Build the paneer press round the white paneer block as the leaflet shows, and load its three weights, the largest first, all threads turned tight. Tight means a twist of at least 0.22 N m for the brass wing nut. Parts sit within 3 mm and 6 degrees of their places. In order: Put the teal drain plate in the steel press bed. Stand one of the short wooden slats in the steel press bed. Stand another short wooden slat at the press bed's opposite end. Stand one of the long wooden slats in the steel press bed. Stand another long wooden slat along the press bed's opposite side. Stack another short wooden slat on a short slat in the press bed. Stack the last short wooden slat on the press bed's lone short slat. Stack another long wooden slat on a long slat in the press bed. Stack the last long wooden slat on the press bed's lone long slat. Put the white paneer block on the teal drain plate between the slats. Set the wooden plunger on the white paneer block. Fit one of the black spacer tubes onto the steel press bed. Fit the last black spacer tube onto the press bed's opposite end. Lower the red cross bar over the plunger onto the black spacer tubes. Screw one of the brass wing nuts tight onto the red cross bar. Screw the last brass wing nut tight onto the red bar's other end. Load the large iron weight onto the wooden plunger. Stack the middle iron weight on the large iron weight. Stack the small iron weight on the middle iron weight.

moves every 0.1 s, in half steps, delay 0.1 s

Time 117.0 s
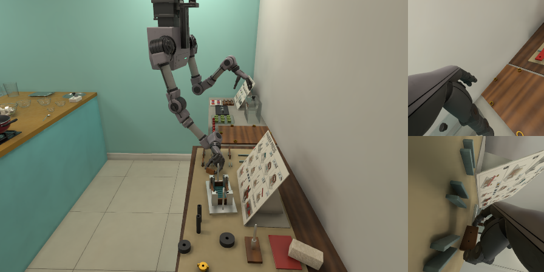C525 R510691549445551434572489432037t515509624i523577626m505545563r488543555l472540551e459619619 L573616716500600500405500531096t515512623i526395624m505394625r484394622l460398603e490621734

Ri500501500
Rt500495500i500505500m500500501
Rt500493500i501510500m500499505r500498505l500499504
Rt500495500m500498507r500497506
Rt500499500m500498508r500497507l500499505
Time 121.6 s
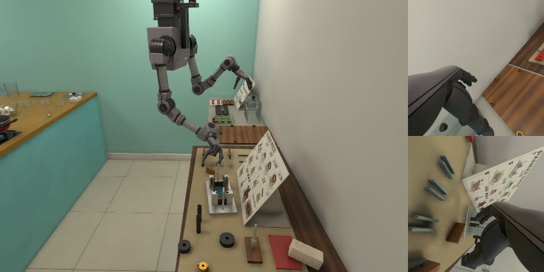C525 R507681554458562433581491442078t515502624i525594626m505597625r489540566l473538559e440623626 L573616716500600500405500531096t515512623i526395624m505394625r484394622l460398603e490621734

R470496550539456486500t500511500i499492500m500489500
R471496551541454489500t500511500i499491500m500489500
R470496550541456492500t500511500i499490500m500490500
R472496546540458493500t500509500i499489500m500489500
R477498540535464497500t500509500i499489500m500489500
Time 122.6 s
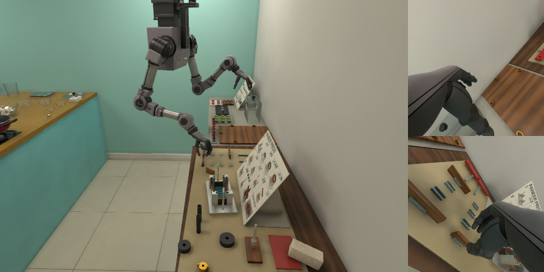C525 R498681574498594465600500495031t515524624i523570625m505571625r489540566l473538559e404616625 L573616716500600500405500531096t515512623i526395624m505394625r484394622l460398603e490621734

Rt500501500i500502501m500500501
R500500500t501506499i500499500m500497500r500500499l500500499
R500502500t500501500i500499500m500499500r500499500l500499500
R500512500t500501500m500498500
R500526500t500506499i500496500m500497499r500500499l500500499
R500536500500502500500t500498500i500499500m500499500r500501500l500500501
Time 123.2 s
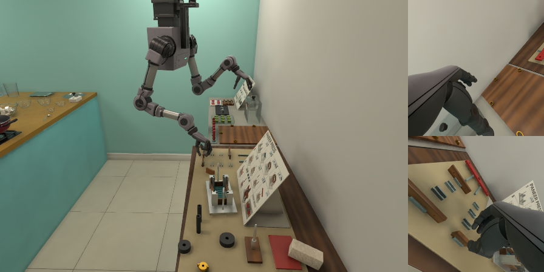C525 R498682574498594466600500495025t515528624i522568625m505568625r489540566l473537559e405617625 L573616716500600500405500531096t515512623i526395624m505394625r484394622l460398603e490621733

R499540501l500500501
R500534500t500495501r500500501l500500501
R500526500
R500516500m500501500
hold
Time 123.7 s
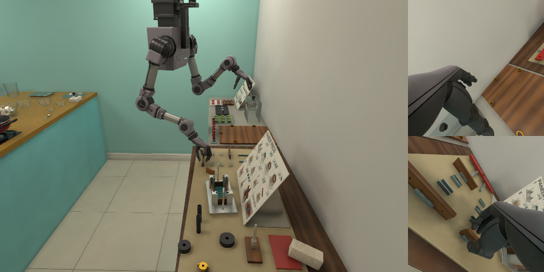C525 R498690574498594466600500494026t515526624i522568625m505567625r489540566l473537560e408618626 L573616716500600500405500531096t515512623i526395624m505394625r484394622l460398603e490621733

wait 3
Rt500502500i500499500m500499500
Rt500505500i500496500m500495500
Rt500505500
Rt500505500i500496500m500495500
Rt500504500i500496500m500495500
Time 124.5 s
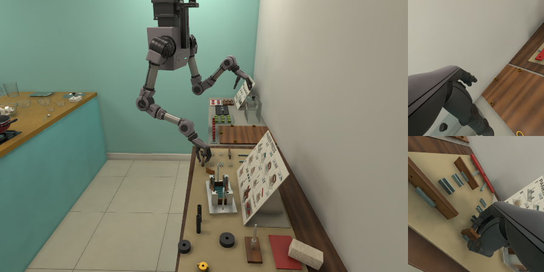C525 R498691574498594466600500494018t515530624i522564625m505563625r489540566l473537560e408618626 L573616716500600500405500531096t515512623i526395624m505394625r484394622l460398603e490621734

Rt500504500i500496500m500495500
Rt500504500i500496500m500495500
Rt500504500i500496500m500495500
Rt500504500i500496500m500495500
Rt500499500i500496500m500500499
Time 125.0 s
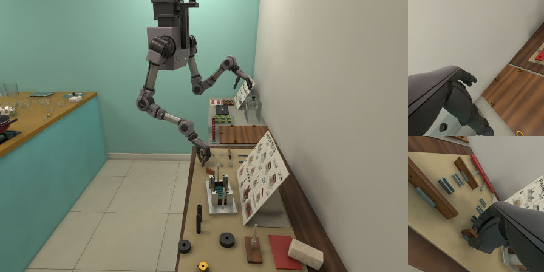C525 R498691574498594466600500494008t515535625i521559625m505557626r489540566l473537560e408618626 L573616716500600500405500531096t515512623i526395624m505394625r484394622l460398603e490621734

Ri500495500m500501499
Rt500507498i500498499m500496498
Rt501517494i500495497m500491497r500500497l500500498
Rt502524491i499491496m500488496
R500498500t503524491i499490496m500488495r500500497l500500497
